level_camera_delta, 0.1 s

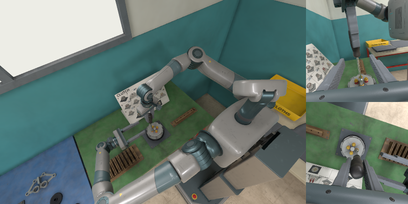R -80 795 468, 0 100 0, -73 0 -69, 33. L -147 834 425, 84 3 54, 54 0 -84, 70. Base. Camera 1065, -6 80 60, 100 8 0

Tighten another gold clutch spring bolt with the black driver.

R500490500500498500467 L500500500 B500500500
